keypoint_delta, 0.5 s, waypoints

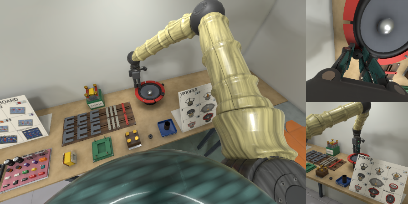R -122 715 733, 0 100 0, 16 0 -99, 24. Base. Head -19 52. Camera 849, 0 79 62, 100 0 0

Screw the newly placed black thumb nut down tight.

R501499500537501480461500522 B500500500
